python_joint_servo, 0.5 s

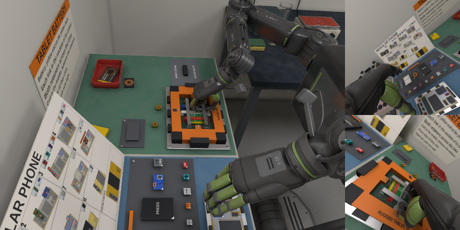R joints 93 51 -97 135 55 -81 89, 396 -139 18, -7 4 -100, 100 1 -7, 2, tips 18 34 106, 19 57 108, 7 44 63, -10 41 57, -21 39 53. L joints 114 70 -73 118 88 -96 47, 409 296 248, 0 0 -100, -100 0 0, 96, tips 15 12 123, 21 -106 124, 4 -106 125, -13 -107 122, -28 -104 102. Torso joints 336. Base. Camera 575 534 710, -7 -68 -73, -100 3 7
right.servo_j([1.627, 0.883, -1.692, 2.358, 0.963, -1.415, 1.546])
right.gripper.move(0.002)
right.move_thumb(0.018, 0.034, 0.106)
right.move_index(0.019, 0.057, 0.108)
right.move_middle(0.007, 0.044, 0.063)
right.move_ring(-0.010, 0.041, 0.057)
right.move_little(-0.021, 0.039, 0.053)
left.servo_j([1.985, 1.223, -1.268, 2.060, 1.543, -1.680, 0.825])
left.gripper.move(0.096)
left.move_thumb(0.015, 0.012, 0.123)
left.move_index(0.021, -0.106, 0.124)
left.move_middle(0.004, -0.106, 0.125)
left.move_ring(-0.013, -0.107, 0.122)
left.move_little(-0.028, -0.104, 0.102)
torso.move(0.336)
base.move(0.000, 0.000, 0.000)

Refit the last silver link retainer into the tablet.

right.servo_j([1.619, 0.884, -1.696, 2.357, 0.952, -1.411, 1.547])
right.gripper.move(0.001)
right.move_thumb(0.018, 0.033, 0.107)
right.move_middle(0.007, 0.044, 0.064)
right.move_ring(-0.010, 0.042, 0.057)
right.move_little(-0.021, 0.040, 0.053)
